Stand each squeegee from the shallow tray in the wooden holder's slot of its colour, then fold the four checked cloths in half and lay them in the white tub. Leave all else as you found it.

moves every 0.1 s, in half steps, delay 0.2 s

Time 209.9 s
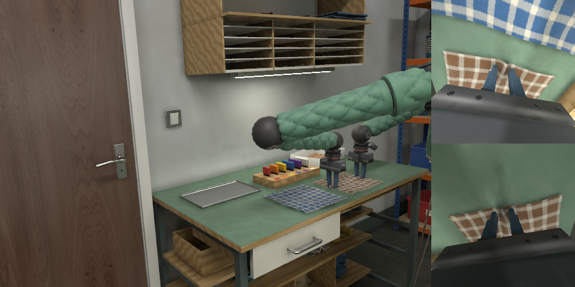C512 R672639666500600500557500418024e782552718 L628639635500600500443500582024e545554546

R503502499500500500494 L503502499500500500494
hold
R503504499500500500497
hold
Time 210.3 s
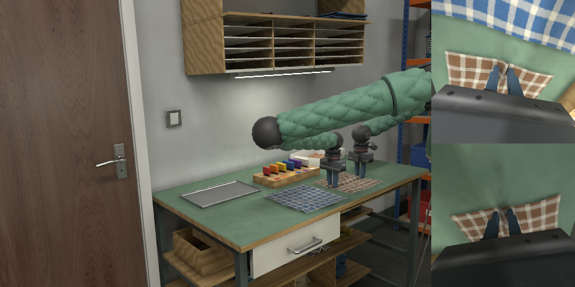C512 R672639666500600500557500418019e782552718 L628639635500600500443500582019e544554546

R503502499500500500497 L501504498500500500495
hold
L501502498
hold
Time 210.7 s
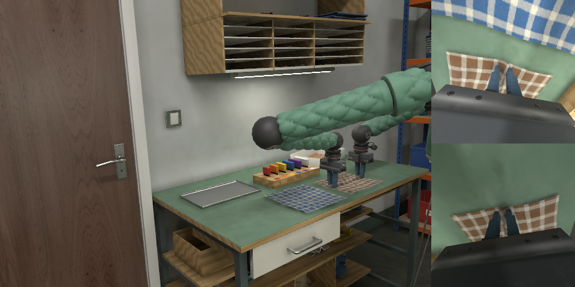C512 R672639666500600500557500418014e782552718 L628639635500600500443500582014e545554546

R502504496500500500493 L501502498500500500493
R502502496500500500493 L501502498500500500493
L503502499500500500495
R503502499500500500495
hold
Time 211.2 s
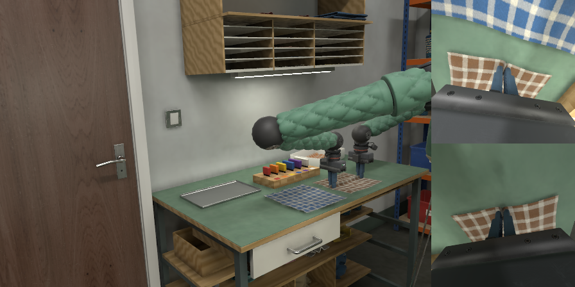C512 R672639666500600500557500418005e782552718 L628639635500600500443500582005e544554546

R501504498
L501504498
R501502498
L501502498
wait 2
R503500499 L501500498
R503496499 L501498498
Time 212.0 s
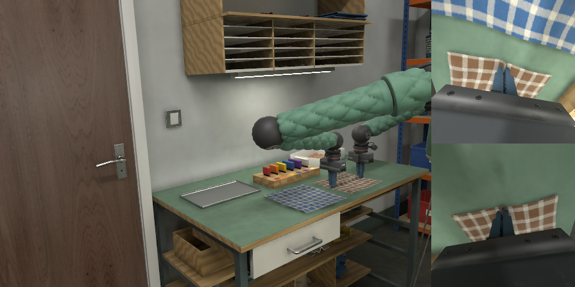C512 R672639666500600500557500418002e782552718 L628639635500600500443500582002e544554546

R501492498 L501492498
R501484498 L501484498
R501476498 L503476499
R503472499 L503472497
R503468499 L503468497
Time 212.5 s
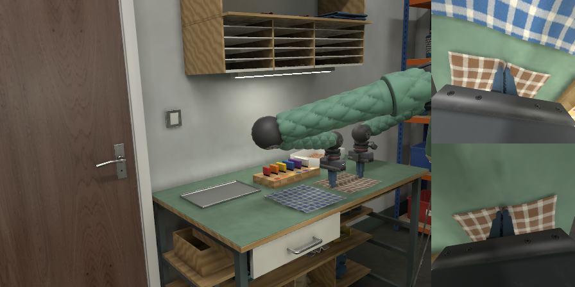C512 R672637666500600500557500418002e782552718 L627638635500600500443500582002e544554546

R503462499 L501464498
R501460498 L500460500
R501458498 L500456500
R503458499 L503458499
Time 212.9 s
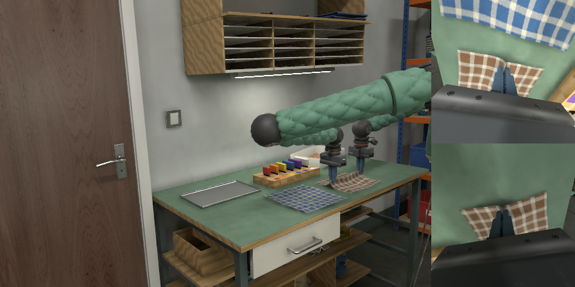C512 R672631666500600500557500418002e783549719 L628632635500600500443500582002e544551545

R503458499 L502458496
R503458499e494476504 L501458498e496478505
R501458498 L500456500
R501458498 L503458499
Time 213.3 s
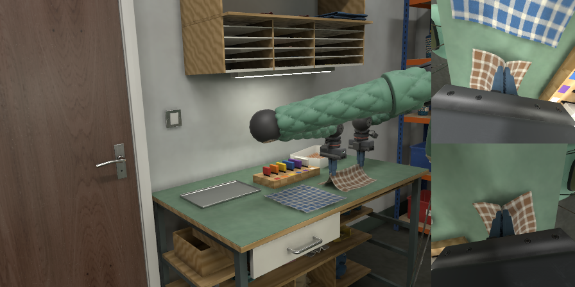C512 R672624666500600500557500418002e784545720 L628624635500600500443500582002e543547545

R501458498 L503458497
R503456499 L501458498
R503458499 L501458498
R501460498 L503458499
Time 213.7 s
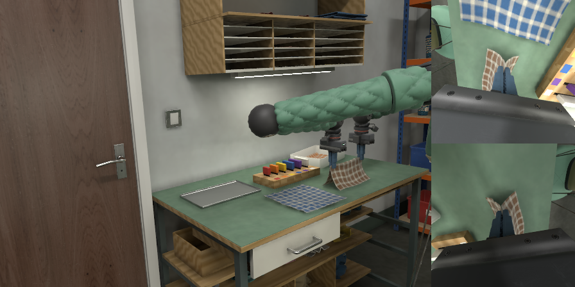C512 R672614666500600500557500418002e784540720 L628614635500600500443500582002e542543545

R501458498 L503458499
R501456498 L501458498
R503458499 L501458498
R503460499e495478502 L503458499e499478508
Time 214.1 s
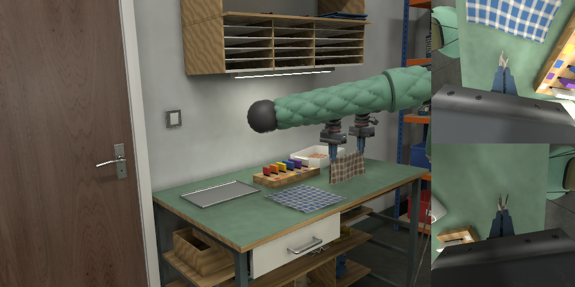C512 R672606666500600500557500418002e784536721 L628606635500600500443500582002e541539545

R501460498 L503460499
R501464498 L501466498
R503470499 L501470498
R503476499 L501474498
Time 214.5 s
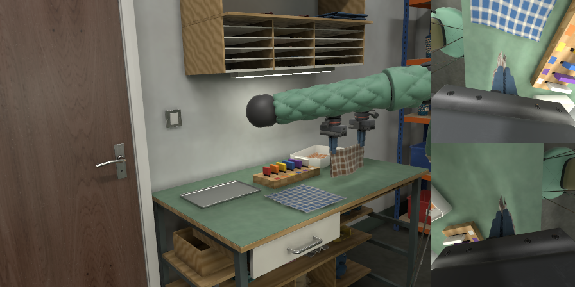C512 R672598666500600500557500418002e784531722 L628598635500600500443500582002e540534545

R501480498 L503480499
R501486498 L503486499
R501490498 L501490498
hold
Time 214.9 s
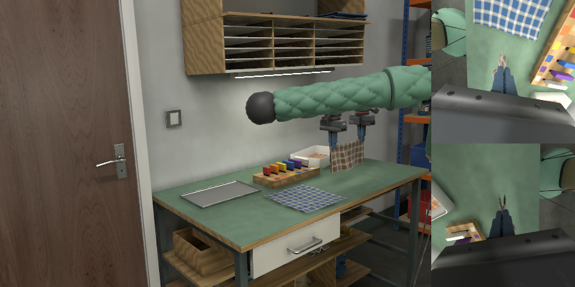C512 R672593666500600500557500418002e784529722 L628593635500600500443500582002e540532545

hold
L503498499
hold
hold
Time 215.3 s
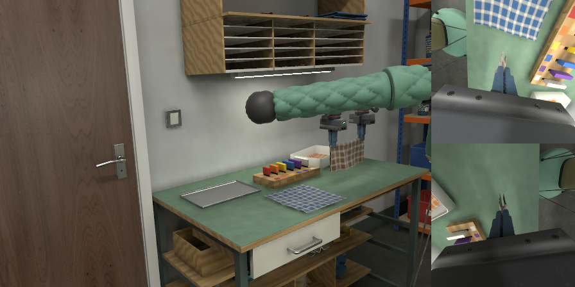C512 R672592666500600500557500418002e784528722 L627592635500600500443500582002e540532545

hold
hold
hold
hold
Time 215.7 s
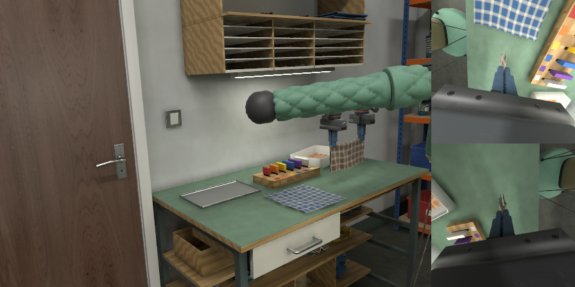C512 R672592666500600500557500418002e784528722 L628592635500600500443500582002e540532546

hold
hold
hold
hold
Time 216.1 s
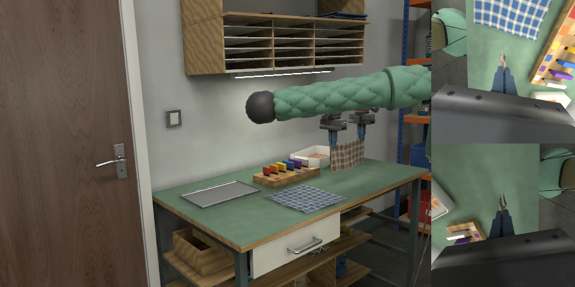C512 R672592666500600500557500418002e784528722 L628592635500600500443500582002e540532545

hold
hold
hold
hold
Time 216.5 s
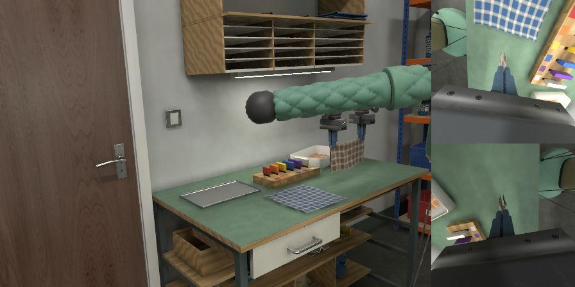C512 R672592666500600500557500418002e784528722 L628592635500600500443500582002e540532545

R510498506500498500500 L510498502500498500500
R519498512 L520498508
R530498521500496500500 L534498516500498500500
R540498530 L544496525500496500500
R548498542500496500500 L553498533500494500500
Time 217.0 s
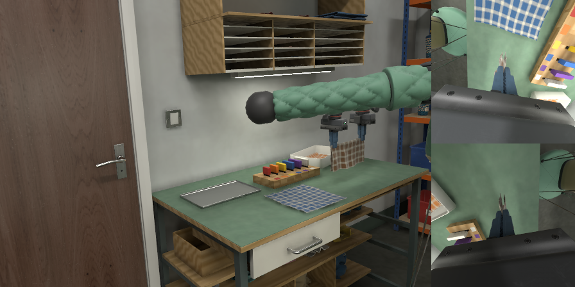C512 R673592667500600500558500418002e787528722 L629592636500600500442500582002e541532548

R554496548500494500500e570490488 L561498541500494500500e526504582
R558496559500492500500e576488484 L564498548500494500500e532506589
R557496565500492500500e578492480 L566496556502494501500e539510594
R556500569501494498500e573496481 L562498558502492501500e542510591
